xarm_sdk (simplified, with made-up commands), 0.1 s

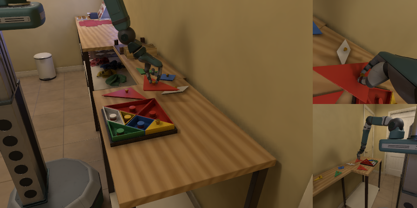R 584 -255 104, -2 -3 -100, 91 -42 0, 4, tips 15 33 124, 16 59 126, 7 45 62. Base. Camera 254 -1203 532, 30 82 -48, 94 -34 -1
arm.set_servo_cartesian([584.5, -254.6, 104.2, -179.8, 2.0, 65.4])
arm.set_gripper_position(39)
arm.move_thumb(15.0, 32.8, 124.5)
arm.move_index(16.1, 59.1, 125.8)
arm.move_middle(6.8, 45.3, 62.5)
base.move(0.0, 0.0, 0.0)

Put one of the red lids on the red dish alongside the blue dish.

arm.set_servo_cartesian([563.5, -307.3, 104.0, -180.7, 0.8, 57.9])
arm.set_gripper_position(0)
arm.move_thumb(17.2, 47.5, 120.2)
arm.move_index(18.3, 44.2, 120.6)
arm.move_middle(6.8, 45.2, 62.3)
base.move(0.1, 0.0, 0.0)
